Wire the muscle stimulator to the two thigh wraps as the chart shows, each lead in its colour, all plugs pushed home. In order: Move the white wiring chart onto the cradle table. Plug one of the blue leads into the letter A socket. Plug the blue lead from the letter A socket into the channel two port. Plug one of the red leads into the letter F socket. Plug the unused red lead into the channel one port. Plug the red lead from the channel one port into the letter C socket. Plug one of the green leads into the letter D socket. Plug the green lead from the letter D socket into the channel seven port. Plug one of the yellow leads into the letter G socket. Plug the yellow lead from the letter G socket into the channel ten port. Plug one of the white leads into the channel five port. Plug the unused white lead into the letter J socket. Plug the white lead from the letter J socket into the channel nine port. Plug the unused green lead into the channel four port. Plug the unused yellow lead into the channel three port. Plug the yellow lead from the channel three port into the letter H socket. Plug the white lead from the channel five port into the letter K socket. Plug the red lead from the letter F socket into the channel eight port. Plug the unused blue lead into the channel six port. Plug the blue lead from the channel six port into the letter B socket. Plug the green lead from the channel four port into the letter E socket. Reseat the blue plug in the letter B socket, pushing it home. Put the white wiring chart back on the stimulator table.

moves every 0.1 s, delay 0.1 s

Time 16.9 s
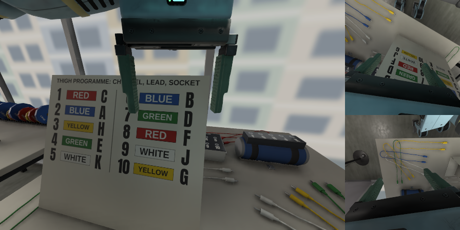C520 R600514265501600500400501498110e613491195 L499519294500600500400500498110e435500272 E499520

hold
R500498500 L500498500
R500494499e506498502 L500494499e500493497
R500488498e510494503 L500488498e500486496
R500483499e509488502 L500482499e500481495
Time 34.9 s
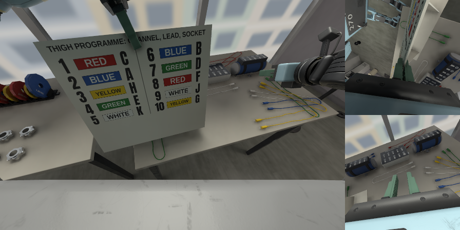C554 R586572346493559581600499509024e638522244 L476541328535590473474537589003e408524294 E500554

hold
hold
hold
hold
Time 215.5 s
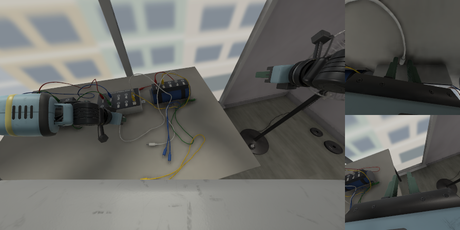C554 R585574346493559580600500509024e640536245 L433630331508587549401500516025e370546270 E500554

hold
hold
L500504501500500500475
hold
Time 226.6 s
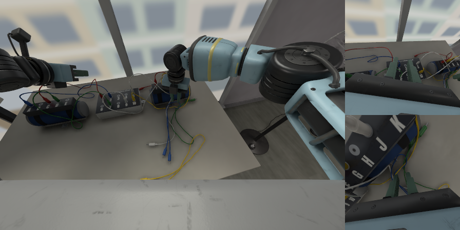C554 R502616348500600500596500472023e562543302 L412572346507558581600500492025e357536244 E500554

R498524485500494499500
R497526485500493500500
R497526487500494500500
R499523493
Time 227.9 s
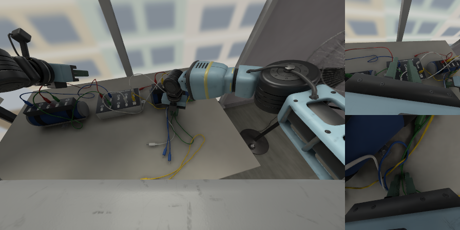C554 R501633341499600500598501482008e563552302 L412572346507558581600500492025e357536244 E500554

hold
hold
hold
hold
R503497498
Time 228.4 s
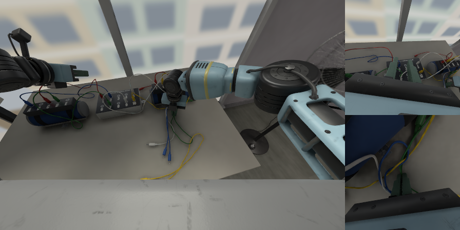C554 R501633341499600500598501482003e563552302 L412572346507558581600500492025e357536244 E500554

R505492495
R510488489e515486500
R517489482500501500500e526484498
R522493477e530487497
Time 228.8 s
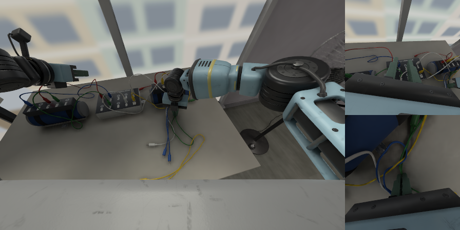C554 R503630338500600500598500482002e566548302 L412572346507558581600500492025e357536244 E500554

R524497474e532490495
R525499473e531492494
R525499474e530492493
R525500474e528493492
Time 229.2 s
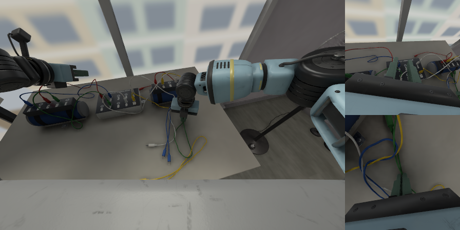C554 R513628327500600501598501482002e580544300 L412572346507558581600500492025e357536244 E500554

R526501473
R526500473
R526501473
R525502474
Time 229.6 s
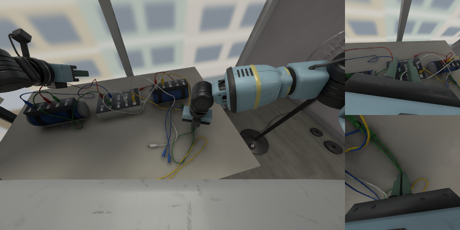C554 R524628315500600501598501482002e593541296 L412573346507558581600500492025e357536244 E500554

R523503475
R520504479
R515506485e512499493
R509506490
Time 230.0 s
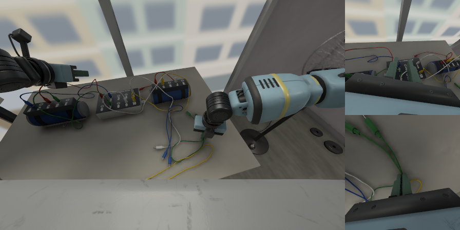C554 R533629306500600501598501482002e603541291 L412573346507558581600500492025e357536244 E500554

R505504495500500499522
R502503497
R501501499
hold
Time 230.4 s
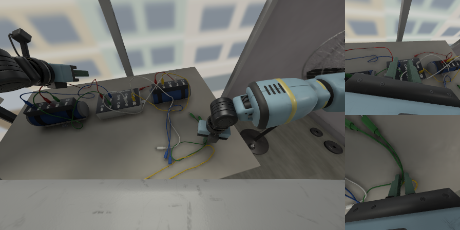C554 R537631302500600500598500482019e605541290 L412573346507558581600500492025e357536244 E500554

R500498501
R500492500
R500482500
R500466499
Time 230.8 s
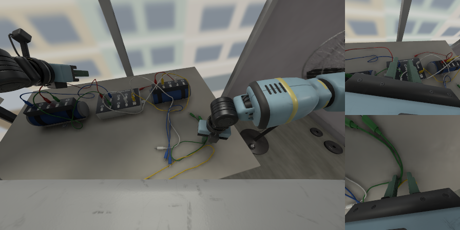C554 R537630302500600500598500482024e605541290 L412573346507558581600500492025e357536244 E500554

R500454499
R500454499e506473491 Le500501500
R500461499e504477492
R500472500e503485494
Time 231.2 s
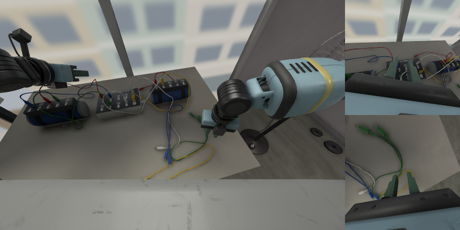C554 R537612302500600501598500482024e608531286 L412572346507558581600500492025e357536244 E500554

R500484500e500492497
R500493500
hold
hold
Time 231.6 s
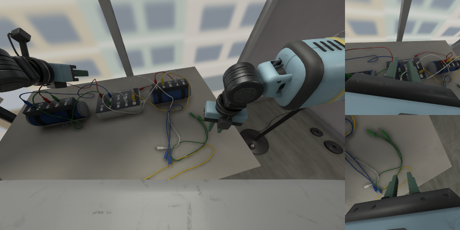C554 R537604302500600501598500482024e609526284 L412572346507558581600500492025e357536244 E500554

hold
hold
R500492500
R500482500
R500467500
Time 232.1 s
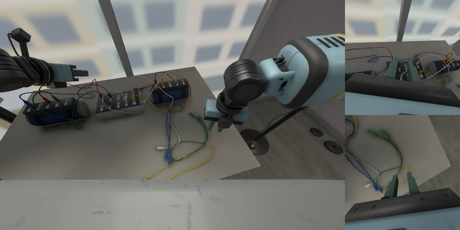C554 R537601302500600501598500482024e609526284 L412572346507558581600500492025e357536244 E500554

R500455499e502479490
R500453499e502477489
R500458500e501482491
R500470500e500486493
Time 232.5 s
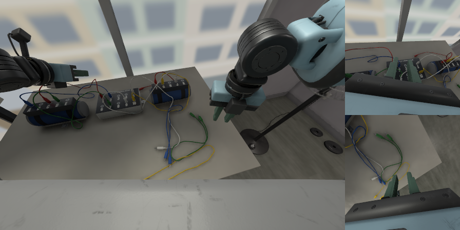C554 R537583302500600501598500482024e610518280 L412572346507558581600500492025e357536244 E500554

R500482500
R500492500
hold
hold
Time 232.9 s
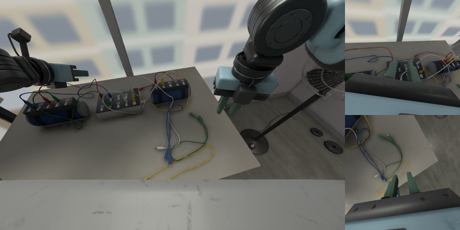C554 R537575302500600501598500482024e610514278 L412572346507558581600500492025e357536244 E500554

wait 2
B500501502
B499506508
B498513516
B497521524
B496526530
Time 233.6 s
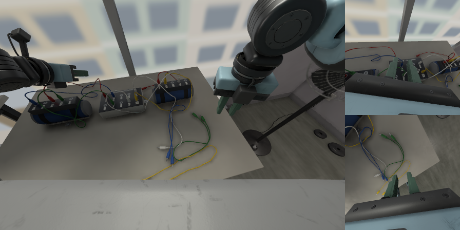C554 R537576302500600500598500482024e609514278 L411572346506558581600501492025e356536244 E500554

B496530535
B495532539
B495533540
B495532538
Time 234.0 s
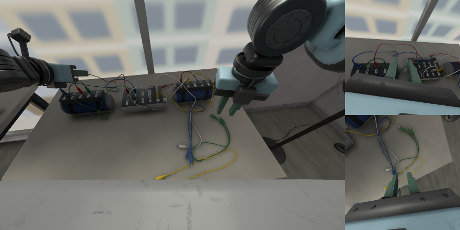C554 R537576302500600500598500482024e610514278 L412572346506558581600500492025e357536244 E500554

B496529534
B497524529
B497518522
B498512514
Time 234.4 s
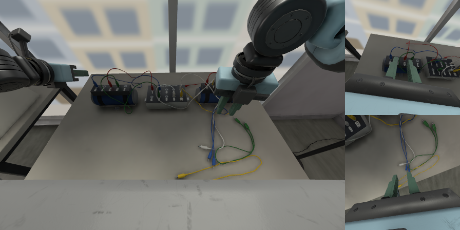C554 R537575302501600500598500482024e611514278 L412572346507558581600500492025e358536244 E500554

B499505506
hold
L502500501499500500500
hold
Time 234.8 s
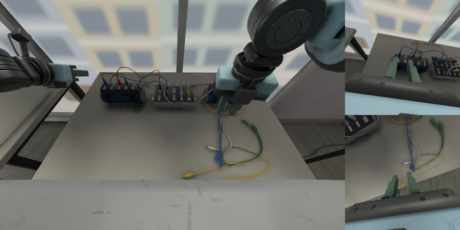C554 R537575302500600501598500482024e611514278 L412572346507558581600500492025e357536244 E500554

hold
hold
hold
hold
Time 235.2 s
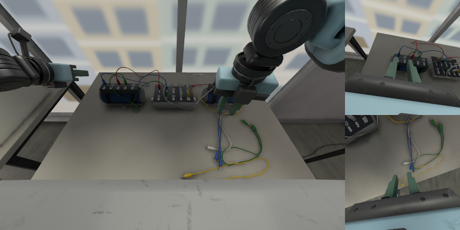C554 R537575302500600501598500482024e610514278 L412572346507559581600500492025e357536244 E500554

R506504502500505500500
R512508504499510500500
R519514505498519501500
R525518507498526501500
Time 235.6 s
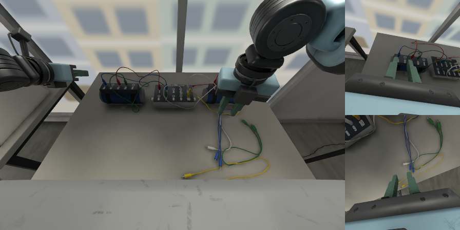C554 R539577302500600500597500477024e612515277 L412572346507559581600500492025e357536244 E500554

R526518508498530502500e518509487
R524517508499532502500
R523516507499533502500
R521516507498533502500
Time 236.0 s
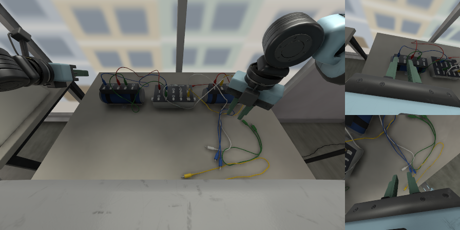C554 R551585306497600497576500436024e620520272 L412572346507559581600500492025e357536244 E500554

R521515507499533502500
R520515507499532502500e514510487
R519515506499532503500e513508486
R519514507500533503500e512508486
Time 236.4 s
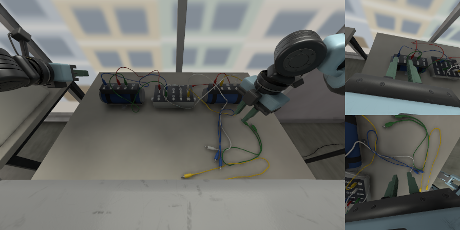C554 R560592309492600497536500407024e627525267 L412572346507559581600500492025e357536244 E500554

R519514508500533503500
R520514508501533503500
R521514508501533503500
R521514508501533503500
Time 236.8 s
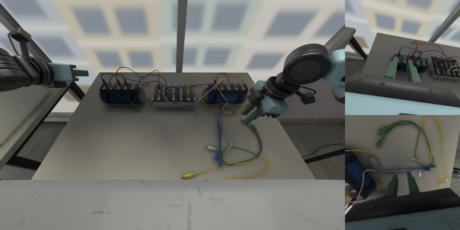C554 R569598312488599502486500401024e632530260 L412572346507559581600500492025e357536244 E500554

R521515508501533502500e508506487
R522516509502533502500
R524516510502533502500
R525518509502532502500
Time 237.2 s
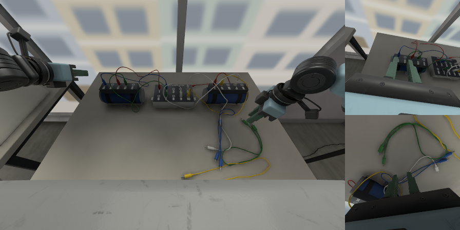C554 R578605315487599510440500420024e636533254 L412572346507559581600500492025e357536244 E500554

R525518509502528502500e507515489
R524516509502524501500
R518511506502517501500
R511506504501510500500
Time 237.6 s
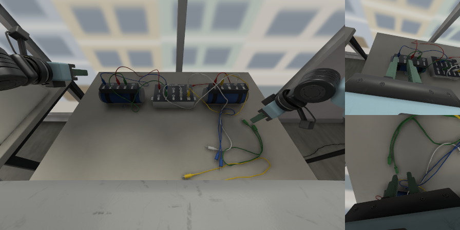C554 R589612319491598517412500453024e639538249 L412571346507559581600500492025e357536244 E500554

R505504502500504500500
hold
R500500500
hold
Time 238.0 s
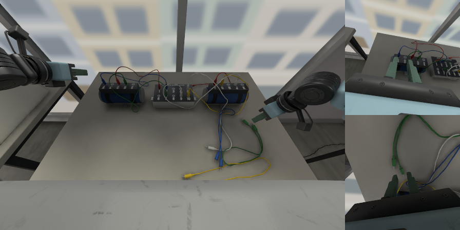C554 R592614320492598519408500461024e639539249 L412571346507559581600500492025e357536244 E500554

hold
hold
hold
R499500500
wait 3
R499505502502500501500
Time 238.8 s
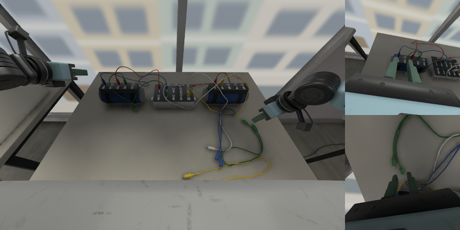C554 R592614320492598519408500461024e639539249 L412571346507559581600500492025e357536244 E500554

R499511505505499502500
R499519509511497505500
R499524512515496507500
R498526512516496507500
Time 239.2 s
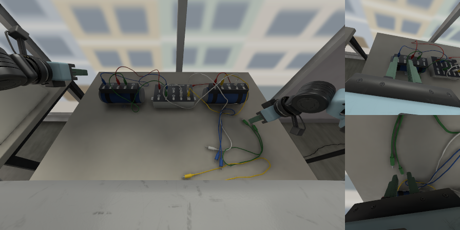C554 R592620323486594530409500458024e640542247 L412571346507559581600500492025e357536244 E500554

R497524511514496507500
R497521508509498505500
R499517505
R499512503501500500500
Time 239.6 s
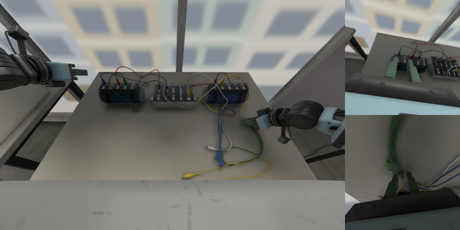C554 R591630327477587544411500455024e641547245 L412571346507559581600500492025e357536244 E500554

R499507502
hold
R499508502500500500475
hold
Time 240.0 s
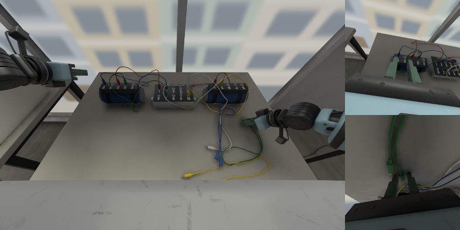C554 R591630328477586545411500455024e641547246 L412571346507559581600500492025e357536244 E500554

hold
R502508503499500499500
hold
hold
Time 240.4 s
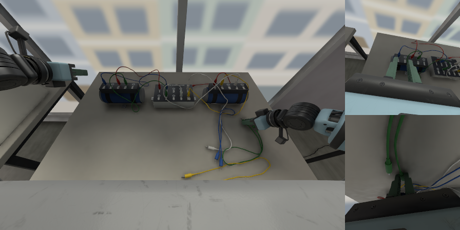C554 R590630328477586545411500454011e641547246 L412571346507559581600500492025e357536244 E500554

R501496499497500498500
R502483497494500497500
R502465494489500494500
R502454490483499490500
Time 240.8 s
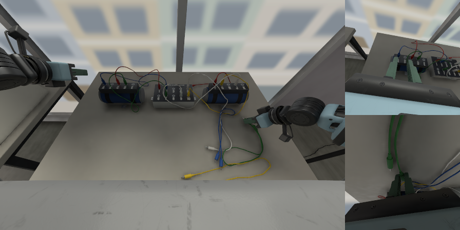C554 R591625326479590539411500454011e641546245 L412571346507559581600500492025e357536244 E500554

R499446492481495489500
R494444497482489490500
R487448502485483490500
R481452506488477490500e477472536
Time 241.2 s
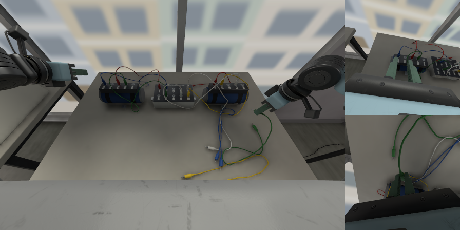C554 R589603324491599514417500444011e638538252 L412571346507559581600500492025e357536244 E500554

R476458510489473490500e471471539
R473466513490472489500e465473541
R471473516492472488500e461477540
R469478518493471488500e458480537
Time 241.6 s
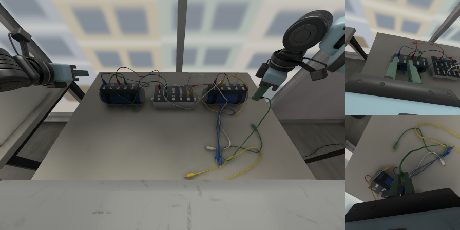C554 R578587330505600497446500416011e626527269 L412572346507559581600500492025e357536244 E500554

R468485519495470486500e455485535
R467489520497469485500e453486531
R467492522498469485500
R467495523499469485500
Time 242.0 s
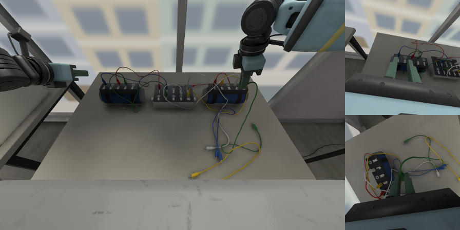C554 R564580338527596497490500401011e606520284 L412572346507559581600500492025e357536244 E500554

R466498524501469485500
R465498525503469486500e461494513
R464498525505469487500e463493510
R464498525507469487500e468495507
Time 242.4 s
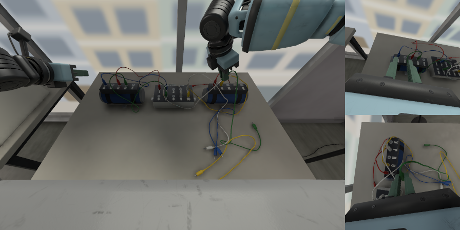C554 R549580349545588517537500407011e587517293 L412572346507559581600500492025e357536244 E500554

R463501526508469488500e472499506
R461504527509469489500e476502505
R461506527511469490500e477501504
R461509526512469491500
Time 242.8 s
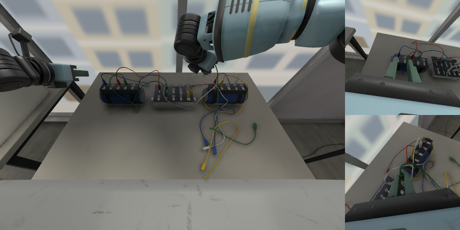C554 R532581361544575549575500434011e573517296 L412573346507559581600500492025e357536244 E500554

R462515524512470493500
R464524522512471495500
R471535518512472497500
R479544513512474498500
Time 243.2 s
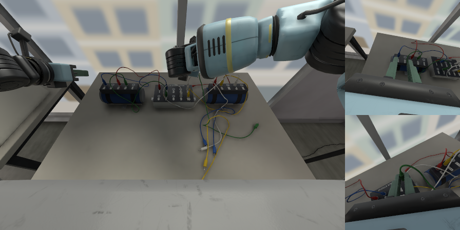C554 R515589371522560577596499473011e567521298 L412572346507559581600500492025e357536244 E500554

R487546507509481499500e509538508
R493542503505489500500e509537506
R498529502502495501500
R500517501
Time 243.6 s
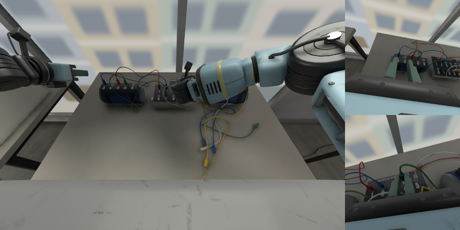C554 R510607373503550586600499497011e569535301 L412572346507559581600500492025e357536244 E500554

R501509500
R501504500
hold
hold
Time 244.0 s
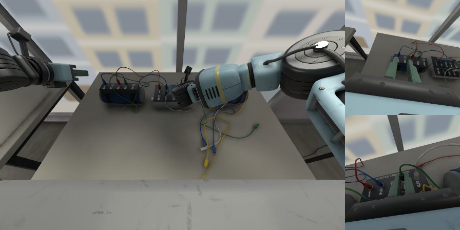C554 R510610373502550586600500498011e569539302 L412572346507559581600500492025e357536244 E500554

hold
R501502501
R501504503
R500506505
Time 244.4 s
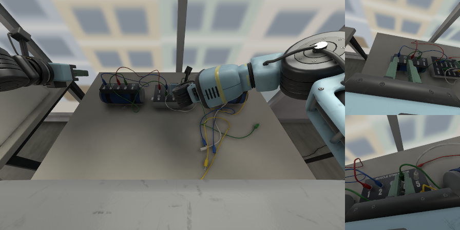C554 R510610374502550586600500498011e569539302 L412572346507559581600500492025e357536244 E500554

R500506505
R500506503
R500505502e503509500
R500504502e505512500
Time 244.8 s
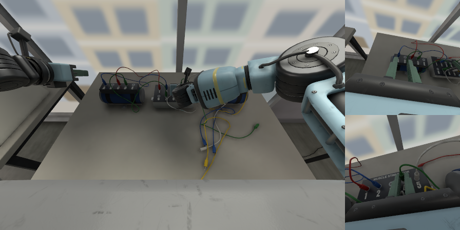C554 R510613375502550586600500498011e568541302 L412572346507559581600500492025e357536244 E500554

R500504502e503511500
R500505501
R500506500
R501508500
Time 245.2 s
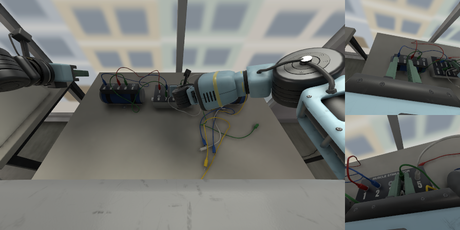C554 R510615376502550586600500498011e569546302 L412573347507559581600500492025e357536245 E500554

R501511500
R501512500
R501515501
R501516501
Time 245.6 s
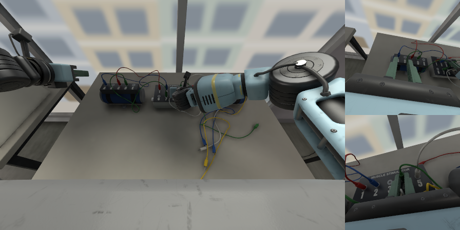C554 R510617376502549587600500498011e569548302 L412573347507559581600500492025e357536245 E500554

R501518500
R501519500
hold
hold
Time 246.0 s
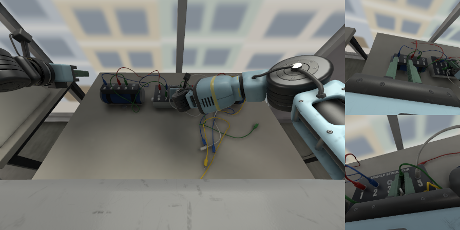C554 R510618377502547588600500497011e568549303 L412573347507559581600500492025e357536245 E500554

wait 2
R501509500496500500500
R501500500
R501498500497500500500
hold
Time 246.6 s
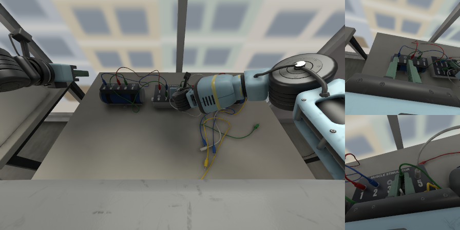C554 R510617376502549587600500498011e569548302 L412573346507559580600500492025e357536244 E500554

hold
hold
hold
R501498499500501499510
hold
